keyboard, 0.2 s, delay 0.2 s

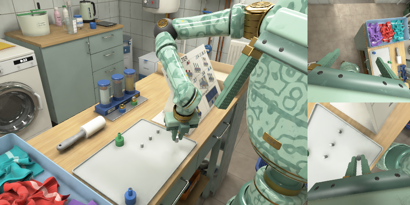R 103 538 666, -4 96 26, 98 -1 20, 14. L 129 155 210, -41 91 -10, -52 -13 84, 110. Base. Camera 598, 1 51 86, 100 -3 0

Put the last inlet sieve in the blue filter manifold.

R> a41 r3 w22 q2 x4
